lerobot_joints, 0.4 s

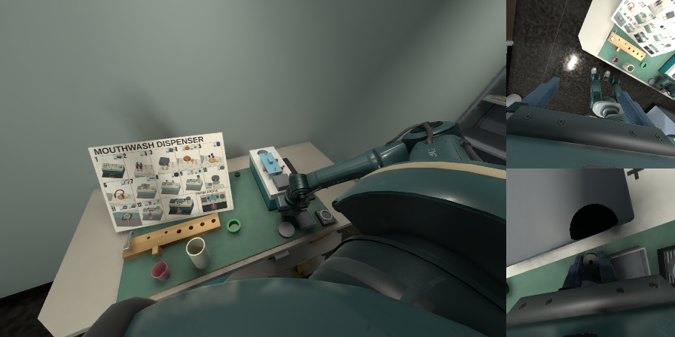R joints 64 78 -108 115 -132 52 -99, 338 -382 33, 18 -9 -98, -43 -90 0, 27. L joints -16 146 43 76 142 -110 26, 393 278 620, 0 0 -100, 0 -100 0, 110. Torso joints 484. Base. Head -35 42. Camera 98 -48 619, 61 -43 -67, -57 -82 0
{"right_j1.pos": 64.2, "right_j2.pos": 77.7, "right_j3.pos": -107.8, "right_j4.pos": 115.4, "right_j5.pos": -131.9, "right_j6.pos": 52.4, "right_j7.pos": -98.5, "right_grip.pos": 24, "left_j1.pos": -16.4, "left_j2.pos": 146.4, "left_j3.pos": 42.9, "left_j4.pos": 76.0, "left_j5.pos": 141.7, "left_j6.pos": -110.1, "left_j7.pos": 26.3, "left_grip.pos": 100, "t1.pos": 484.3, "forward.pos": 0.0, "left.pos": 0.0, "turn_left.pos": 0.0, "pan.pos": -35.0, "tilt.pos": 42.0}

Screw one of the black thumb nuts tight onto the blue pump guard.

{"right_j1.pos": 70.9, "right_j2.pos": 84.9, "right_j3.pos": -101.6, "right_j4.pos": 123.8, "right_j5.pos": -122.4, "right_j6.pos": 62.1, "right_j7.pos": -106.0, "right_grip.pos": 0, "left_j1.pos": -16.4, "left_j2.pos": 146.4, "left_j3.pos": 42.9, "left_j4.pos": 76.0, "left_j5.pos": 141.7, "left_j6.pos": -110.1, "left_j7.pos": 26.3, "left_grip.pos": 100, "t1.pos": 484.4, "forward.pos": 0.0, "left.pos": 0.1, "turn_left.pos": 0.0, "pan.pos": -34.9, "tilt.pos": 42.0}
